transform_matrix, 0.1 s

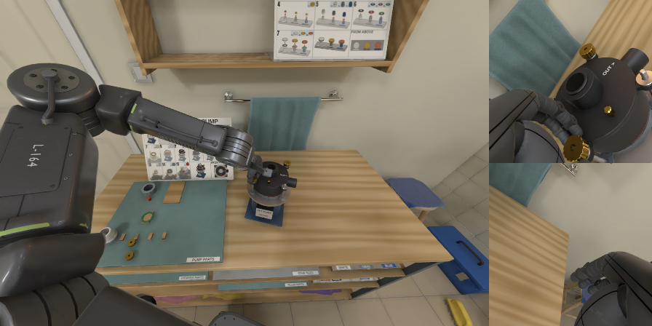R 419 -385 383, 0 0 -100, 100 0 0, 81, tips 13 -10 103, 18 89 104, 3 90 105, -11 90 102, -24 88 86. L 482 109 225, -2 0 -100, -99 11 2, 22, tips 14 -22 103, 21 -56 104, 5 -57 105, -8 -36 47, -18 -35 43. Base. Head 18 42. Camera 133 25 615, 71 23 -67, 31 -95 0
right matrix: -0.001 1.000 -0.002 0.419 1.000 0.001 0.001 -0.385 0.001 -0.002 -1.000 0.383; gripper: 0.081; thumb: 0.013 -0.010 0.103; index: 0.018 0.089 0.104; middle: 0.003 0.090 0.105; ring: -0.011 0.090 0.102; little: -0.024 0.088 0.086
left matrix: -0.108 -0.994 -0.024 0.482 -0.994 0.108 0.002 0.109 0.000 0.024 -1.000 0.225; gripper: 0.022; thumb: 0.014 -0.022 0.103; index: 0.021 -0.056 0.104; middle: 0.005 -0.057 0.105; ring: -0.008 -0.036 0.047; little: -0.018 -0.035 0.043
base: 0.000 0.000 0.000
head: 0.313 0.731

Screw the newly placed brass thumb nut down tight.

right matrix: -0.001 1.000 -0.001 0.419 1.000 0.001 0.001 -0.385 0.001 -0.001 -1.000 0.382
left matrix: 0.474 -0.880 -0.001 0.484 -0.880 -0.474 0.004 0.108 -0.004 -0.001 -1.000 0.226; gripper: 0.021; index: 0.020 -0.053 0.104; ring: -0.009 -0.036 0.047; little: -0.017 -0.035 0.043
